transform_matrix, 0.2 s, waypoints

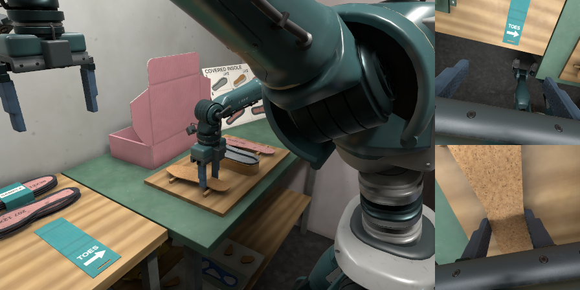R 419 -38 44, 0 0 -100, -2 -100 0, 49. L 450 337 339, 0 0 -100, 0 -100 0, 110. Base. Camera -17 563 483, 51 -76 -40, -83 -56 1
right matrix: 1.000 -0.017 0.002 0.419 -0.017 -1.000 -0.004 -0.038 0.002 0.004 -1.000 0.044; gripper: 0.049
left matrix: 1.000 0.001 0.001 0.450 0.001 -1.000 0.000 0.337 0.001 0.000 -1.000 0.339; gripper: 0.110
base: 0.000 0.000 0.000

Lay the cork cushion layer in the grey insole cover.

right matrix: 1.000 -0.018 0.004 0.419 -0.018 -1.000 0.005 -0.049 0.004 -0.005 -1.000 0.069; gripper: 0.044
base: 0.000 0.000 0.001
